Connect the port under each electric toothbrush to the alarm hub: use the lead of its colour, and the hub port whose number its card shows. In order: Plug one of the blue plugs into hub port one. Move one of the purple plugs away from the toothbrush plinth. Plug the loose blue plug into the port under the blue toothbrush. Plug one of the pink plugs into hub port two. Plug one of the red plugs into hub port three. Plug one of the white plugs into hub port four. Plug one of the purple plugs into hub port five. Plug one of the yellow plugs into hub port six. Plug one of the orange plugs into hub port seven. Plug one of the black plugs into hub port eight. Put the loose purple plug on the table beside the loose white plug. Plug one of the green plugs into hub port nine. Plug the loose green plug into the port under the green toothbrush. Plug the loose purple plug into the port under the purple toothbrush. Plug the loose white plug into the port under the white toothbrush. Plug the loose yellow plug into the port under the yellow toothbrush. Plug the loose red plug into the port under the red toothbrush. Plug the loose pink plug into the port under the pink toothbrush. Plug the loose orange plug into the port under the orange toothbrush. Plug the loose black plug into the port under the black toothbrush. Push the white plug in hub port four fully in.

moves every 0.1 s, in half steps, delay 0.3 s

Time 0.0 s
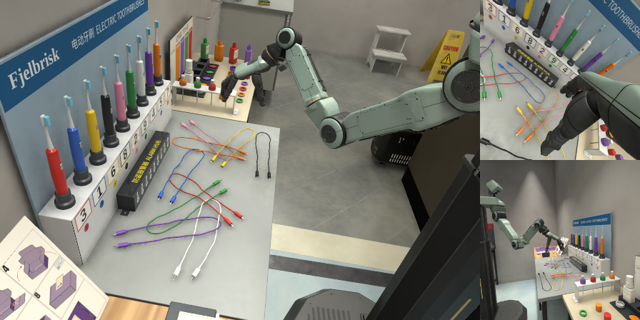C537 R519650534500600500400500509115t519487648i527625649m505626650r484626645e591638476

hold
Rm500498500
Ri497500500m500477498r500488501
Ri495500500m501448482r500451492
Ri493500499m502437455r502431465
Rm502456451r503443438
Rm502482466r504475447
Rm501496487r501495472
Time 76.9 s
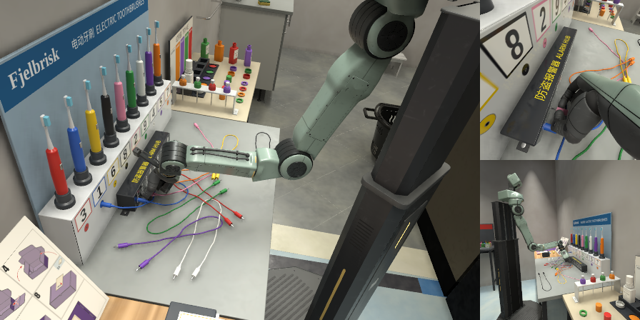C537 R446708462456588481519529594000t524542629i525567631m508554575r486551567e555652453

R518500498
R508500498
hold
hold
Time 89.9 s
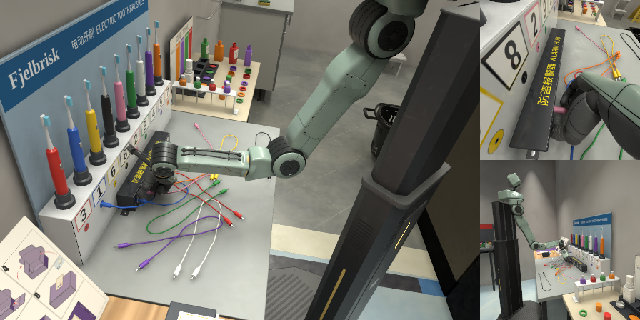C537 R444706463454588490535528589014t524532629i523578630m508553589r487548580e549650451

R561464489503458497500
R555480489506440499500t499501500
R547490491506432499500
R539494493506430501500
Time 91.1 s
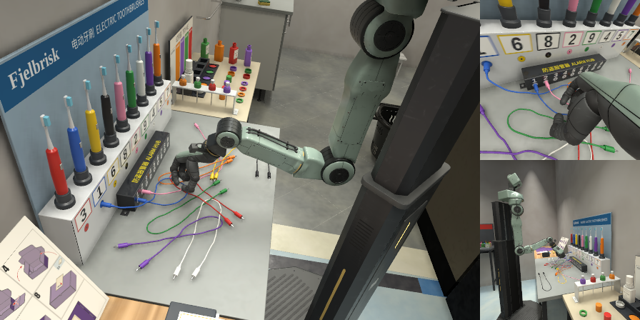C537 R474693456483591462436519574012t522534629i523578630m508553589r487548580e590657457

R530500489503440505500
R530500489501438504500
R532500488501436504500
R532500488501434506500
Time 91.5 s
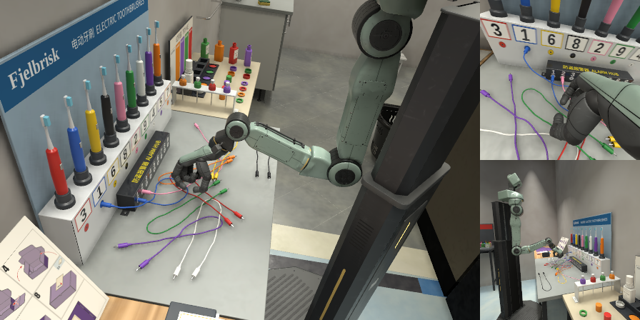C537 R481692453498592460408514538012t522534629i523578630m508553589r487548580e595657455

R536502487499430506500
R537508485499428504500
R537516485497426505500
R537528485497428505500
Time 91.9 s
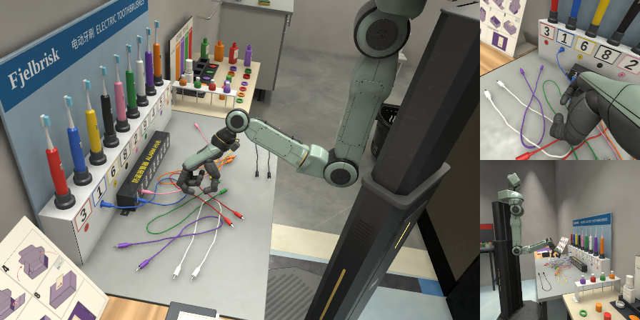C537 R489692451512593464401509490012t522534629i523578630m508553589r487548580e592657455

R536536485497430503500
R532538486497436503500
R528536489496446501500
R522526490496460501500
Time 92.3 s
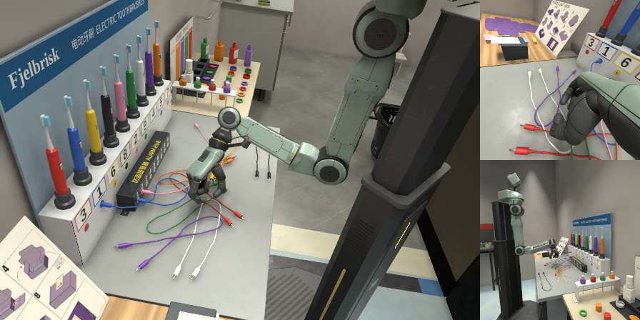C537 R498696448524593474421504439012t522534629i523578630m508553589r487548580e585657457

R515516494498474500500
R506508499500488500500
R502502500
hold
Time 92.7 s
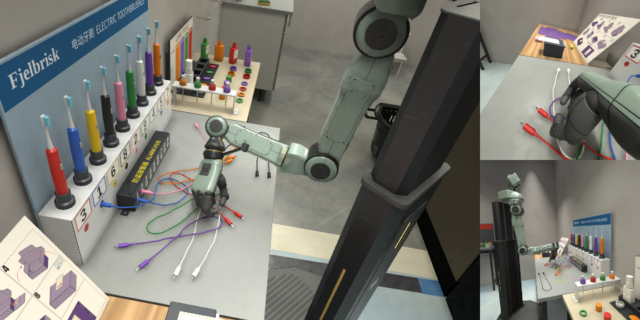C537 R505703445532593483452500412012t522534629i523578630m508553589r487548580e579657459

hold
hold
R507506496500500502500
R517514492503500505500
R526522488504500507500
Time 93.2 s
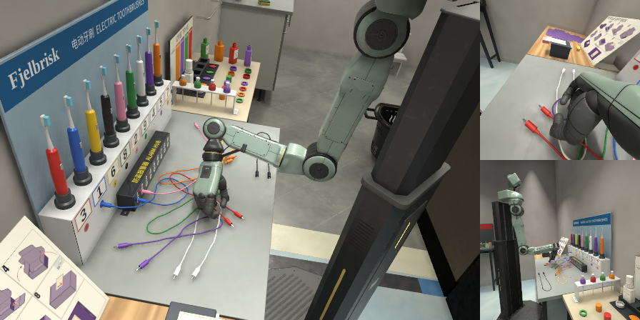C537 R506704445532593484457500410012t522534629i523578630m508553589r487548580e578657459

R532528486504502509500
R526532488504502507500
R515530492501500504500
R506522499500500502500
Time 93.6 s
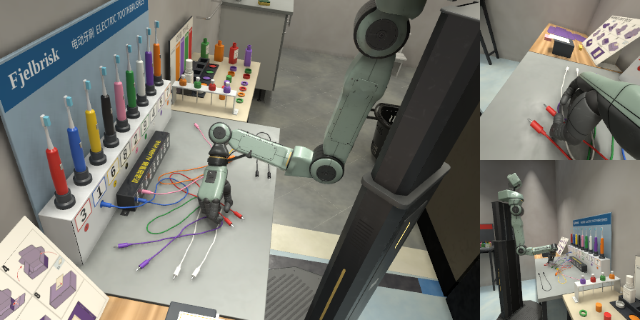C537 R510708443529595486457500410012t522534629i523578630m508553589r487548580e583657458

R500514500
hold
R502508500t500501500i500499500
Rt500504500i501496500
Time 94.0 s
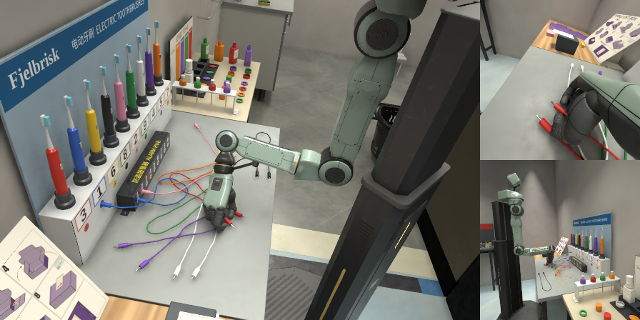C537 R512714442526596488456500410012t522535628i523578630m508553589r487548580e589657456

hold
Ri500496501
Rt500503501i500496501
Ri500496501
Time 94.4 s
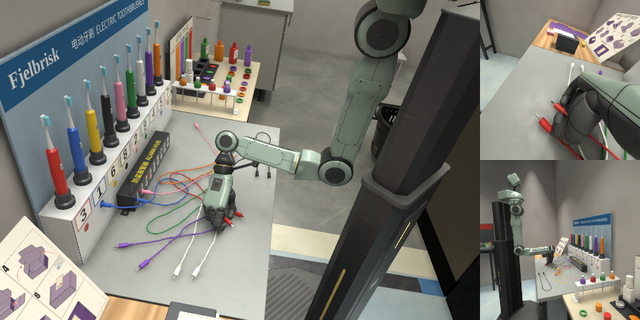C537 R512714442526596488456501410010t523536628i524576630m508553589r487548580e589657456

Rt500503501i501495501
Rt499499500i500498500
Rt500502499i500497498r500500499
Rt500506498i501493497m500500496r500500496
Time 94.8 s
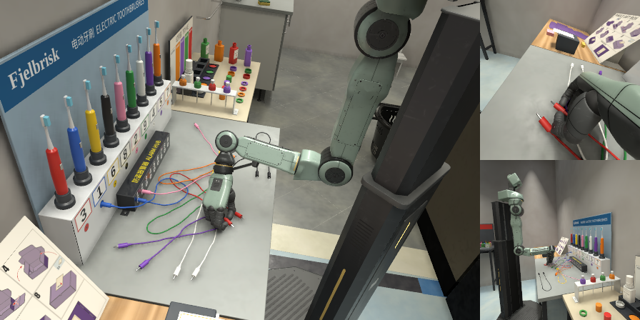C537 R512714442525596488456500410004t523539628i524571631m508553589r487548580e589657456

Rt501510497i502491496
Rm500500496r500500496
Ri501492496m500500496r500500496
Rm500500496
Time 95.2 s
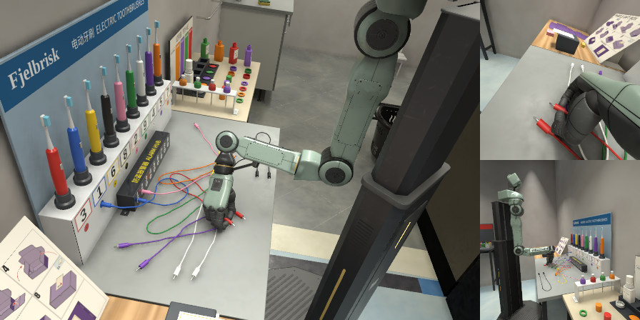C537 R512714442525596488456500410001t522540627i525568629m508553586r487548577e589657456

Rm500500496r500500497
Rt501509497m500500496r500501497
R500504498
R500498498m500500497r500501497
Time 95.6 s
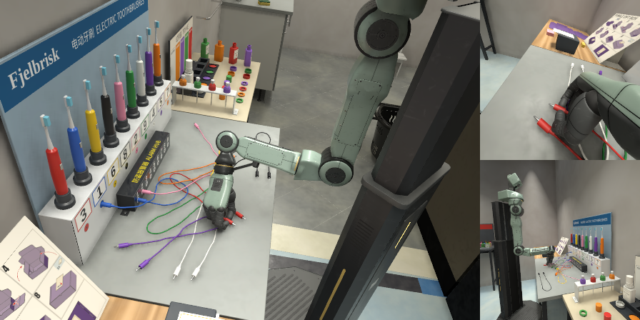C537 R512714442525596488456500410000t522541627i525567629m508553582r487548573e589657456

R498492500
R493478504500506500500t501507498i501492497m500501498r500501498
R488464509500516500500t502504499i501495498r500502498
R481454515501530498500t502503500i501496499m500501499
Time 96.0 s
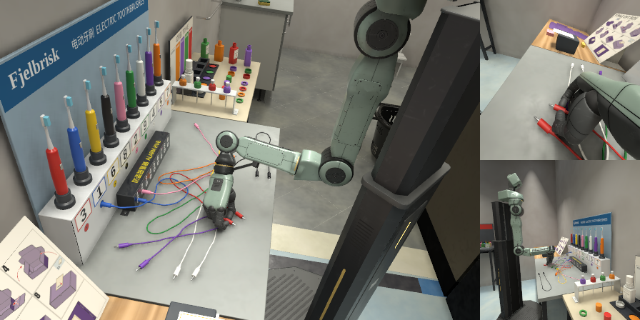C537 R512714442525596488456500410000t521541627i525568629m508553577r487550569e589657456

R472448519503546497500
R462450523505562495500t501505498i501495498
R457454527505572495500t501507497i501494497
R455462527505576495500i501493496
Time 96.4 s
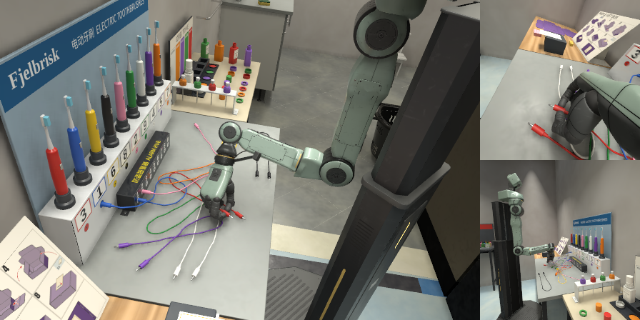C537 R508705444524596484441501419002t522540628i525568630m508554576r487551567e590657456

R455474527504576493500t502509497i501492496
R455486527502574493500t502509496i501491495
R457496525503570495500t502510496
R461502524503568495500
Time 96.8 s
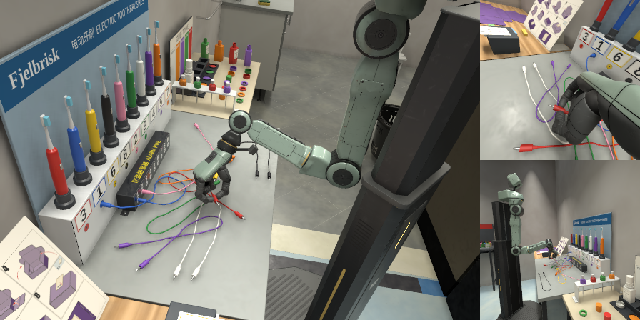C537 R499696450517595476407507463001t521541628i525567630m508554576r487552567e595657454

R462502522501566494500
R464500521501564494500
R464502521501564494500
R462502522499564494500
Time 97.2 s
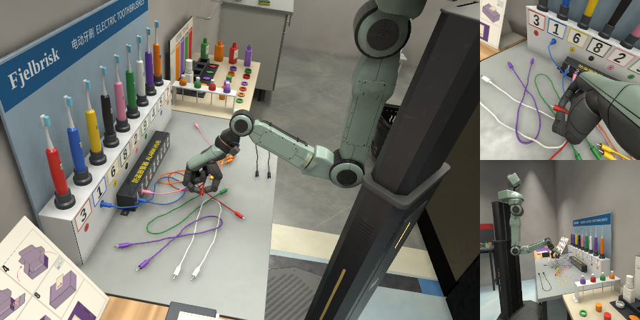C537 R489694455508595470402513516000t521541628i525567630m508554576r487552567e597657454

R460500522497564497500
R462500522497566497500
R462504522497568495500
R460508522495568495500
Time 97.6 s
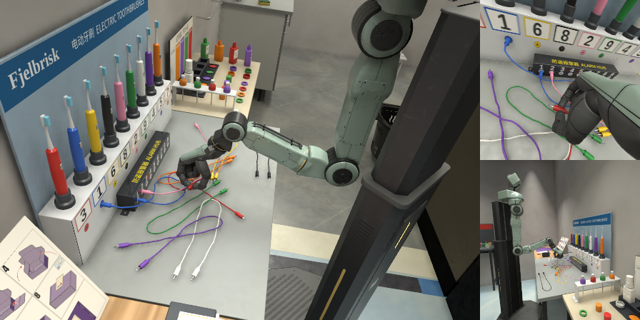C537 R480694460497594467422518560000t521541628i525567630m508554576r487552567e593657456

R462514522495566497500
R465520519495560497500
R469528518495556497500
R471532515496552499500
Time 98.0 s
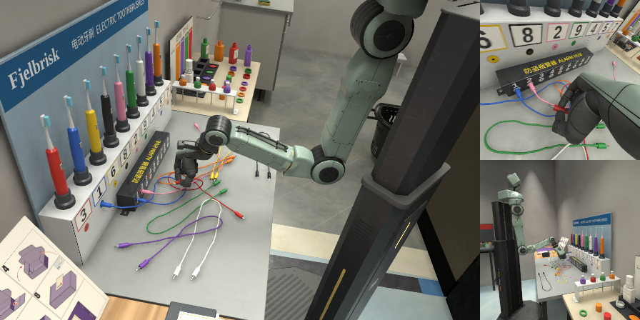C537 R470696466481593470468523592000t521541628i525567630m508554576r487552567e578657457

R472530513496546501500
R476528512496540501500
R484522510498532499500
R489512507498520500500
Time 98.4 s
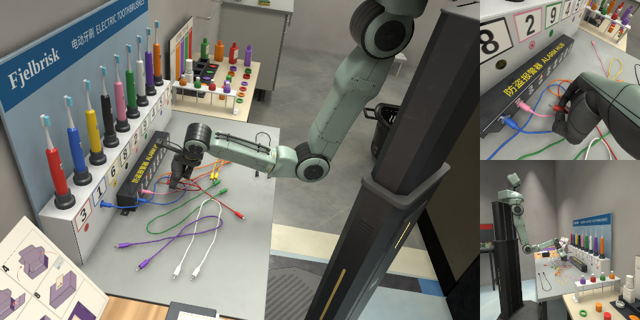C537 R464702469472593475503527596000t521541628i525567630m508554576r487552567e569656456

R495506503500510500500t502507497i502493497
Rt502504498i501496498
R500500500500500500500
Rt501504498i500496498
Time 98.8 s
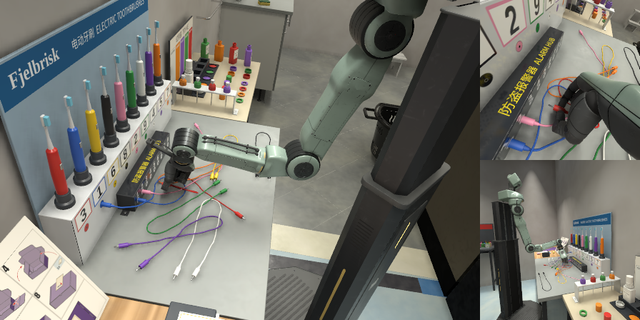C537 R460706471467592480523529593000t521541628i525567630m508554576r487552567e562654456

hold
hold
R488502501501498504500
R475506500500496508500
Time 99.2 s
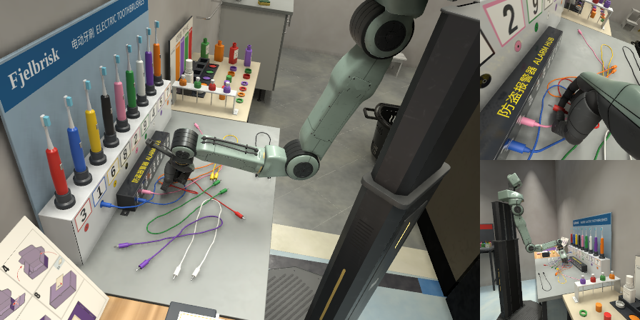C537 R460706471467592480524529593001t522540628i525567631m508554576r487552567e561654456

R471508501500496510500
R474508502502496510500
R478504501501496506500
R482500502
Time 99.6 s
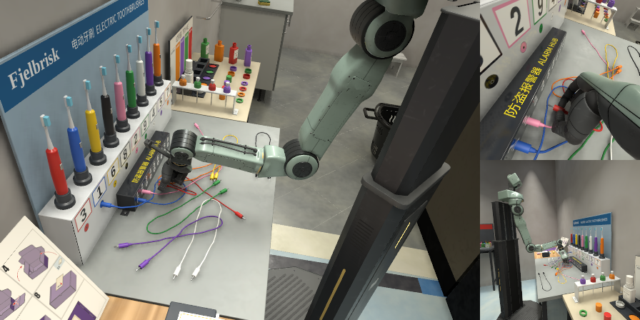C537 R456707471464591479521529593001t522540628i525567631m508554576r487552567e560654456

R484500504
R484500502
R484500502
R486498501500500502500
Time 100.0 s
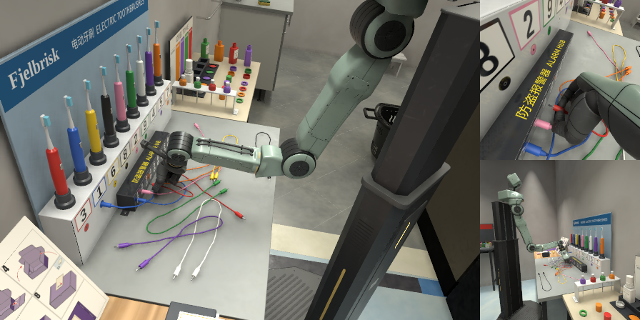C537 R451708472461590479518529594001t522540628i525567631m508554576r487552567e557653456

R492500502
hold
Rt501506498i501495497
Rt501507498i501494497
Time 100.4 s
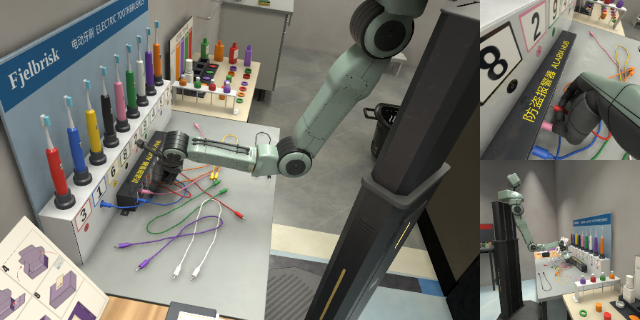C537 R448708472461590480518529594001t521541628i525567631m508554576r487552567e555652456

R496500499500502500500t502510496i502491495m500499501r500500501
R492500500500506502500t504517491i504484490m500499502r500500502
R488500501501508504500t505525485i505476483
R486500501501512504500m500501500r499500500
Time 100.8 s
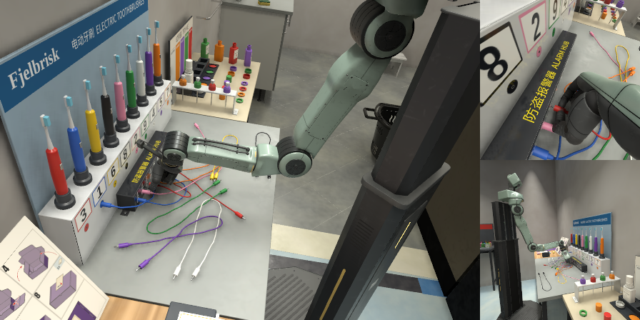C537 R448708472460590480518529594001t521541628i525567630m508554576r487552567e555652456

R482498500500512502500t505525486i505476484
R480498501500508502500i505476484m500500499r500500499
R480498501t507525486
hold
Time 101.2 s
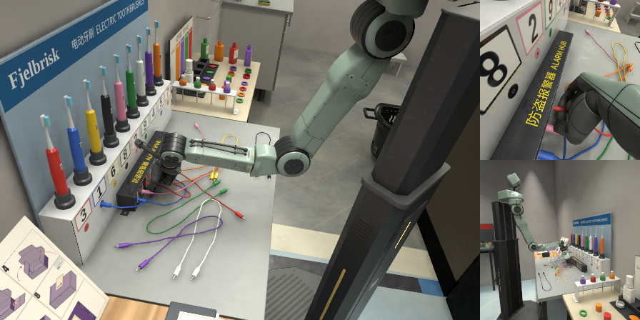C537 R447709473457589483524529592000t519543627i525566629m508554577r486552569e554651455

hold
R485498499
hold
hold
R488498501t504513494i502487493
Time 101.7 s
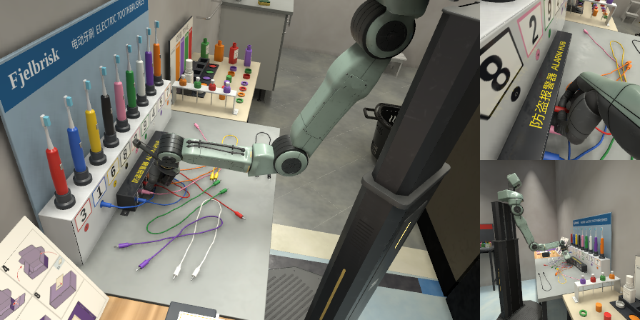C537 R445709473456589485527529592000t518543627i525566630m508554576r486551568e551651455

R490498500t500499500i500499500
R492498500500496500500i501500500
R496498499500492500500i500500499
R502500500500488498500t501500500
R504500499500486498500t501499500i500500499
Rt501495500i500504500m500500501r500500501
Rt503491500i499510500m500499506r500498505
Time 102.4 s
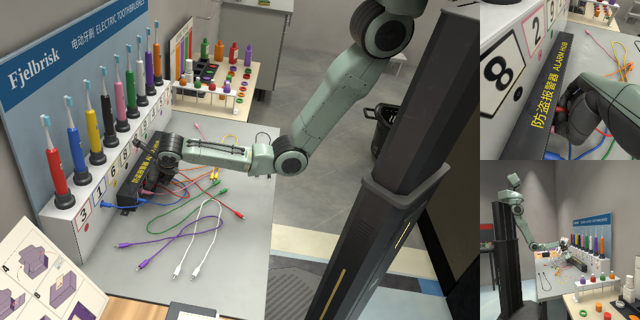C537 R445708473456588484524529593001t517541627i525568630m508554576r486551568e552651455

Rt503493501i498511500m500500507r500499506
Rt503498501i499505500m500500507r500499507
Rm500500507r500499506
R502492501t501502500r500498505
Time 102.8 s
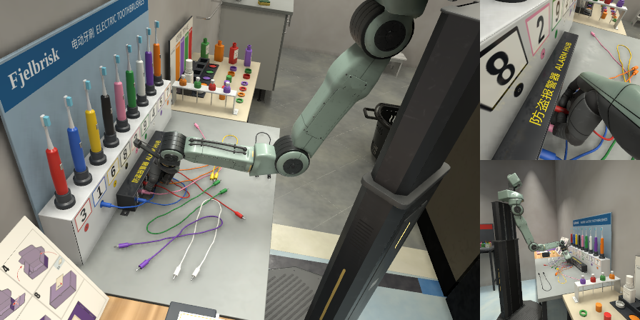C537 R445708473458589481518529594008t519536627i524573630m508553578r486551570e553651456

R509482502i500499501m500499504r500499503
R522468499
R536454495500498500500
R552440485500494500500
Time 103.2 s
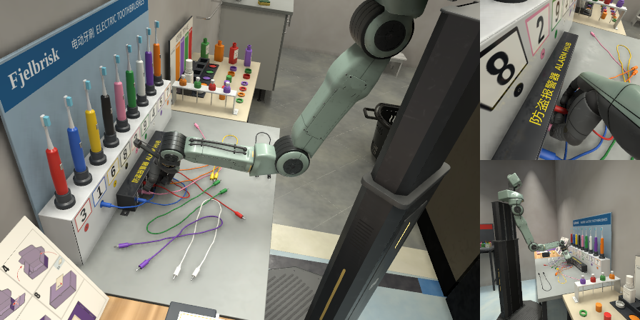C537 R445708473458589481519529594013t522534628i523578630m508553588r486549578e553651456

R561432471502488500500
R561428452506480499500
R554428434508472500500
R550440418510464500500
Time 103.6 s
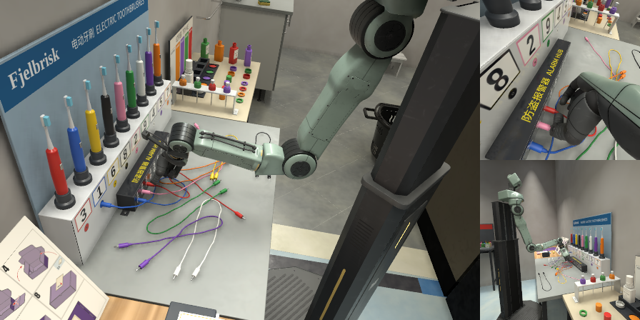C537 R453698471458589480517529594011t522535628i523578631m508552590r486548579e561654456

R550456408510458500500
R550474400511452502500
R552488393511450502500
R556496390511450503500
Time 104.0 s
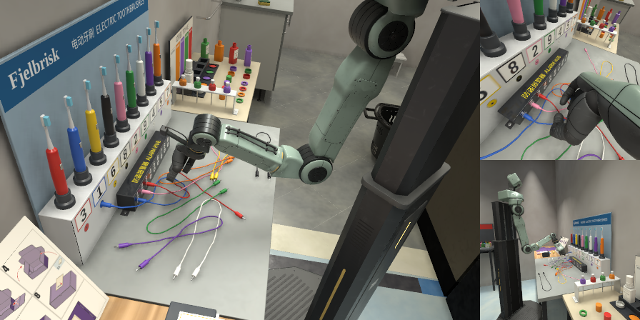C537 R466682457462590478497523597011t522535628i523578631m508552590r486548579e572656454

R556500392512450505500
R552510399509452504500
R547520406507454504500
R540536420503462505500
